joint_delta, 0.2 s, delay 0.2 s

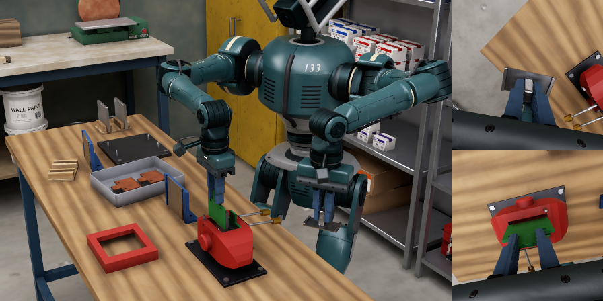R joints 96 5 -95 62 -81 89 -93, 537 6 186, -1 0 -100, -51 -86 0, 25. L joints 117 40 -123 79 -67 80 -144, 540 281 211, 0 0 -100, 9 -100 0, 13. Torso joints 437. Base. Camera 1665 719 865, -79 -48 -39, -52 86 0

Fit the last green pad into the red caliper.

R492500496501495492505475 L501500500501500500500487 B500500500
